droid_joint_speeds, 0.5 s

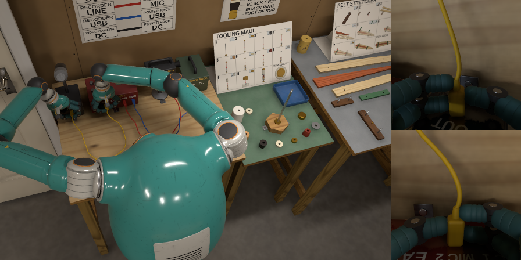R joints 98 8 -71 54 82 -87 -29, 506 113 32, 1 0 -100, -8 100 0, 9, tips 0 -14 129, 12 10 130, -12 12 131. L joints 68 70 -56 91 103 -72 -64, 505 254 36, 1 -39 -92, 9 92 -38, 9, tips 0 15 130, 12 -10 130, -12 -12 131. Torso joints 463. Base. Camera -506 159 1300, 52 -25 -82, -32 -94 8

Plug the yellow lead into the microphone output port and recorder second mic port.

[0.00, 0.07, -0.05, 0.19, 0.04, 0.01, 0.13, 1.00, 0.000, 0.000, 0.000, 0.000, 0.000, 0.000, 0.000, 0.000, 0.000, 0.00, 0.01, 0.00, 0.02, 0.00, 0.01, 0.01, 1.00, 0.000, 0.000, 0.000, 0.000, 0.000, 0.000, 0.000, 0.000, 0.000, 0.000, 0.001, 0.000, 0.000]
